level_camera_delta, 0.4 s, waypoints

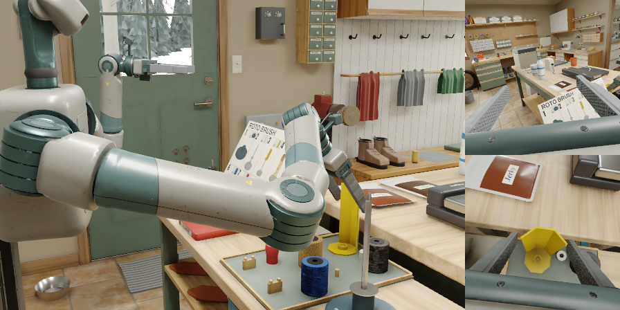R 290 376 1117, 53 81 24, 41 0 -91, 94. L -148 70 1572, 99 7 -8, -8 -2 -100, 128. Base. Camera 511, 0 22 97, 100 1 0

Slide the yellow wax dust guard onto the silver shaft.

R500495500501500500467 L500500500500500500500 B500500500
